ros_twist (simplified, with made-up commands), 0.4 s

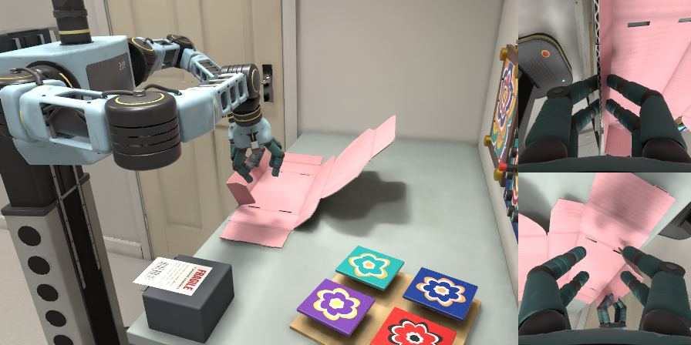R 432 0 145, 11 24 -96, -96 -21 -17, 43, tips 19 -30 131, 19 30 131, -19 30 131, -19 -29 131. L 370 250 52, 25 -27 -93, 93 -19 31, 0, tips 19 8 129, 19 -6 129, -19 -6 130, -19 7 129. Base. Camera 549 -852 517, -13 91 -40, 99 12 -5

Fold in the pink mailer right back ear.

right_twist: {linear: {x: 0.179, y: -0.029, z: -0.091}, angular: {x: 0.32, y: 0.47, z: -1.30}}
right_gripper: {position: 0.044}
right_thumb: {thumb_x: 0.000, thumb_y: 0.000, thumb_z: 0.000}
right_index: {index_x: 0.000, index_y: 0.000, index_z: 0.000}
right_middle: {middle_x: 0.000, middle_y: 0.000, middle_z: 0.000}
right_ring: {ring_x: 0.000, ring_y: 0.000, ring_z: 0.000}
left_twist: {linear: {x: 0.000, y: 0.001, z: 0.000}, angular: {x: 0.00, y: 0.00, z: 0.00}}
left_gripper: {position: 0.000}
left_thumb: {thumb_x: 0.000, thumb_y: 0.000, thumb_z: 0.000}
left_index: {index_x: 0.000, index_y: 0.000, index_z: 0.000}
left_middle: {middle_x: 0.000, middle_y: 0.000, middle_z: 0.000}
left_ring: {ring_x: 0.000, ring_y: 0.000, ring_z: 0.000}
cmd_vel: {linear: {x: 0.000, y: 0.000}, angular: {z: 0.000}}
